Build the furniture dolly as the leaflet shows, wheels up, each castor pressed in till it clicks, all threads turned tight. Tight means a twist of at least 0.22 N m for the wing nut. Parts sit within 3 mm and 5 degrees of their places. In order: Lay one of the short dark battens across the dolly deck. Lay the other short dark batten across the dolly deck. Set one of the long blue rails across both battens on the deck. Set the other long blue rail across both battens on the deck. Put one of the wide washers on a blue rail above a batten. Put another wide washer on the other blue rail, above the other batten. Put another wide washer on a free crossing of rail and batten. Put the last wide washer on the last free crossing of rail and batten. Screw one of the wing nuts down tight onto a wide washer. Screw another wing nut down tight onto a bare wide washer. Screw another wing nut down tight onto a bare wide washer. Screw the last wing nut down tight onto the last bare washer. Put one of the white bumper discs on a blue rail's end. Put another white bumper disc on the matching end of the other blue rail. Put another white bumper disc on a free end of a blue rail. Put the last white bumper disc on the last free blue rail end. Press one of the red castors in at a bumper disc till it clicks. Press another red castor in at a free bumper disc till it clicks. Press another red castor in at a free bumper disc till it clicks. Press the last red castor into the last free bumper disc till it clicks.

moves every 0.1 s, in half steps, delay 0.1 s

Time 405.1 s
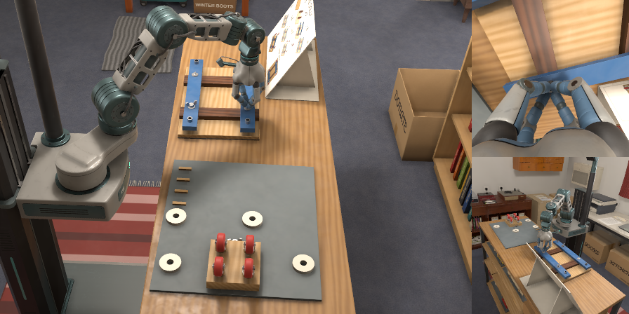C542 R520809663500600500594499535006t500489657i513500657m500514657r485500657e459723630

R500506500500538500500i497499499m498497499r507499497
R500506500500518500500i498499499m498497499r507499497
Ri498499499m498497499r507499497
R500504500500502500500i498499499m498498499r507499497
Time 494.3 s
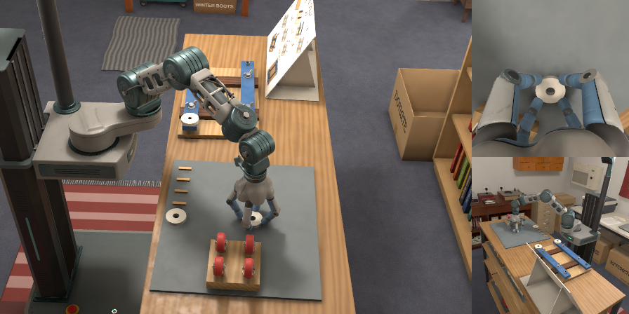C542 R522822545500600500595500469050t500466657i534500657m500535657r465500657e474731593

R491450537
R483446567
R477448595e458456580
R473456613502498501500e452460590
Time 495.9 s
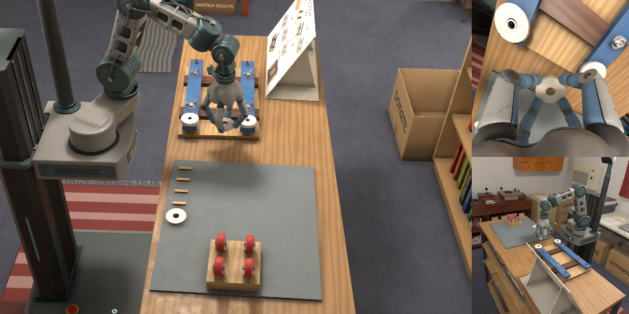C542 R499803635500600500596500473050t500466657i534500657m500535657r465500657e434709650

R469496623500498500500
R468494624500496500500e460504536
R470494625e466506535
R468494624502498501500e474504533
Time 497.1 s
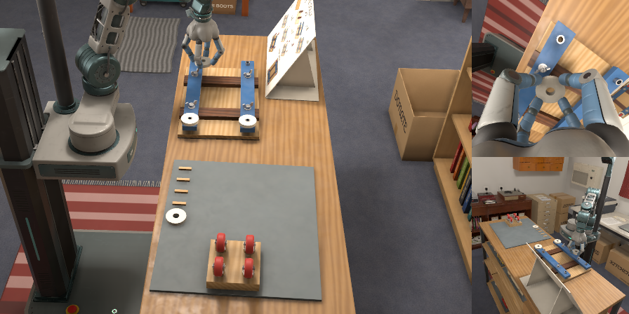C542 R479797715499600500597501477050t500466657i534500657m500535657r465500657e424714675

R485498561
R491498532
hold
hold
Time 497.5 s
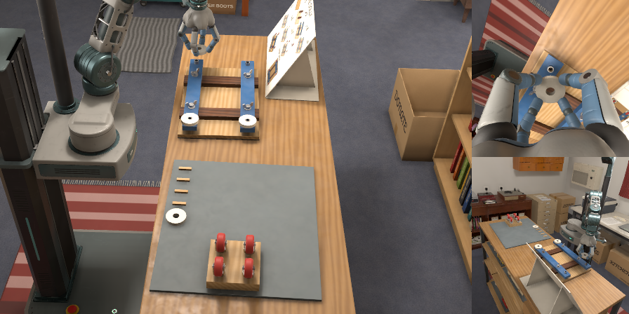C542 R476796727499600500597501477050t500466657i534500657m500535657r465500657e425715679

R501502498
hold
hold
hold
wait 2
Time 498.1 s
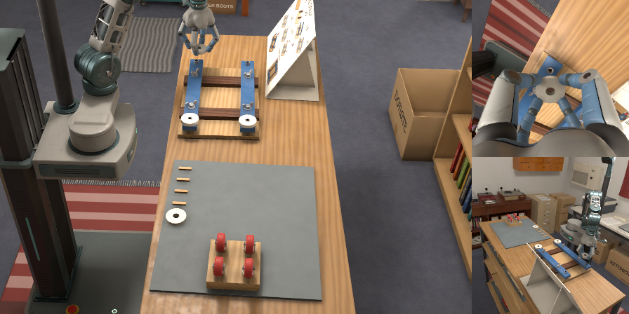C542 R476796727499600500597501477050t500466657i534500657m500535657r465500657e425715679

R497512505
R492526512498500499500e492510512
R485544519
R483556523499498497500
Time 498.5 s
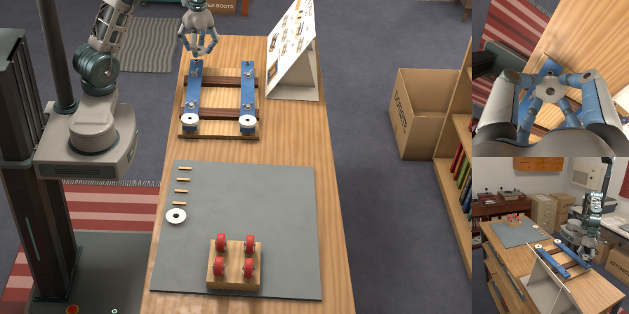C542 R475801729499600500597500477050t500466657i534500657m500535657r465500657e425717681

R491550513
R497538505
R497520501
hold
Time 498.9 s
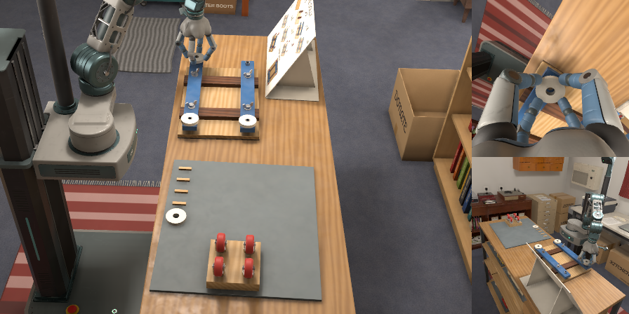C542 R473809731500600499598500478050t500466657i534500657m500535657r465500657e425719684

hold
hold
R501504498502500501500
hold
R503504499
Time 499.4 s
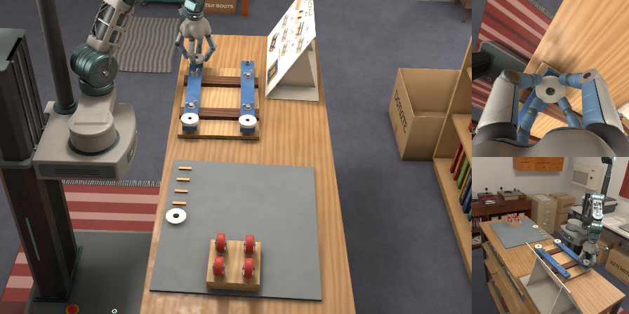C542 R473809731500600500598500478050t500466657i534500657m500535657r465500657e425719683

R502504501500502500500
hold
R499502502
hold
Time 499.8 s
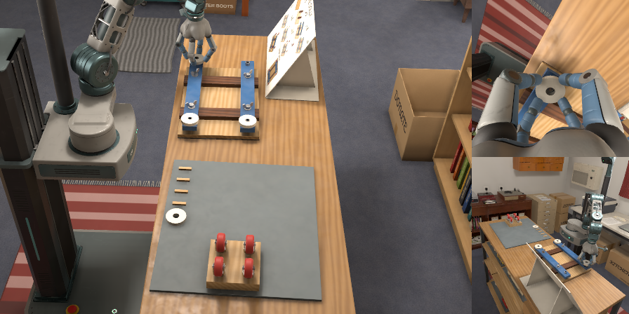C542 R473809731500600500597500477050t500466657i534500657m500535657r465500657e426719683

R498502499
R498502496
hold
R501502498
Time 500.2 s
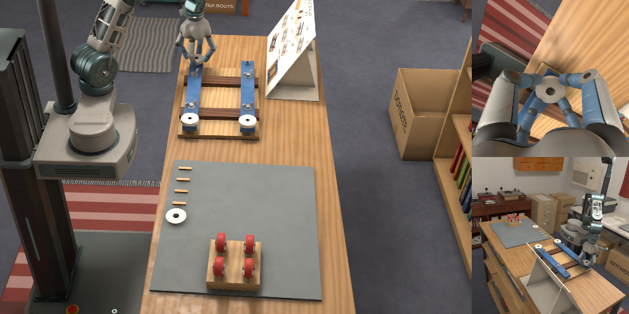C542 R473809731500600500597500477050t500466657i534500657m500535657r465500657e425719683

R503504499
R503504499
R502502501
hold
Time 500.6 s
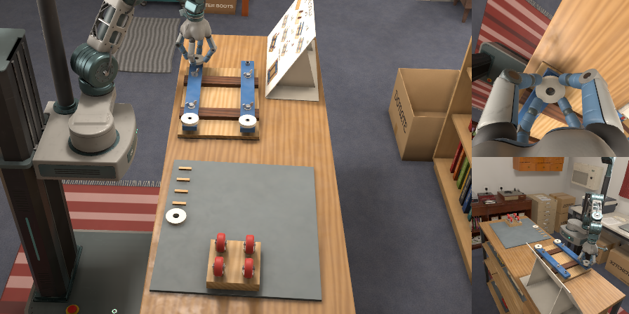C542 R473810731500600500597500477050t500466657i534500657m500535657r465500657e426719683

R499502502
hold
R497504501
R498504496
hold
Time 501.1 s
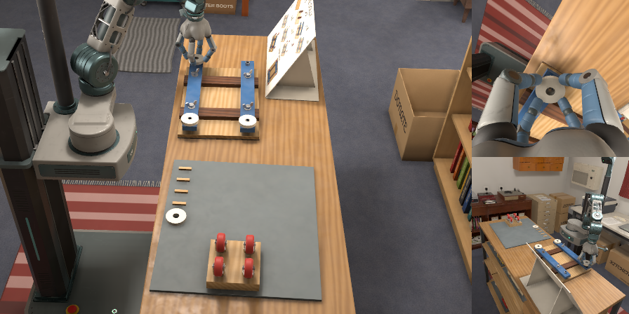C542 R473810731500600500597500477050t500466657i534500657m500535657r465500657e426719683

R501506498
R502512501
R503514499
R501510498
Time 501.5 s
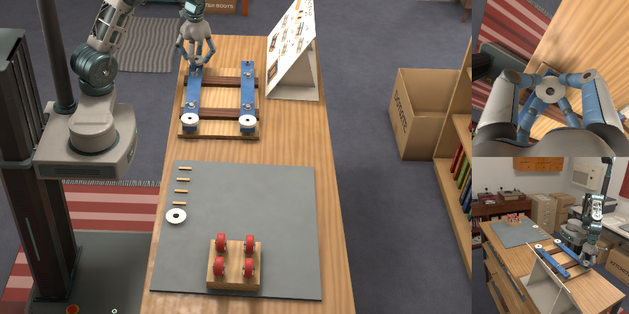C542 R473811731500600500597500477050t500466657i534500657m500535657r465500657e426720684

R499506497
hold
Rm499494499
hold
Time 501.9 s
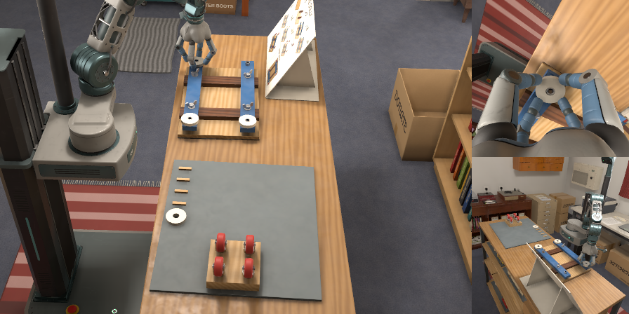C542 R473812731500600500597500477050t500466657i534500657m500535657r465500657e426720684

hold
Rt500502499i497500499m500497499r503500499
Rt500499500i499500500m500500499r501500500
Rt500498500i502500500m500502500r498500500
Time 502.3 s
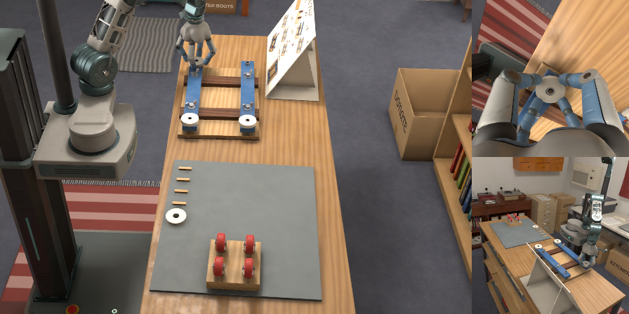C542 R473812731500600500597500477052t500465657i535500657m500536657r465500657e426720684

Rt500497500i503500500m500503500r497500500
hold
Ri502500500
Rt500499500r499500500
Ri501500500
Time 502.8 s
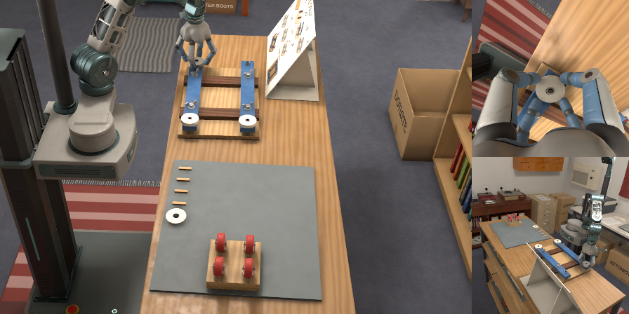C542 R473812731500600500597500477058t500462657i538500657m500539658r462500657e426720684

Rt500499500
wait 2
R500486500t500493500i507500500m500507500r493500500
R503470495
R512460474
R523462446500504500500
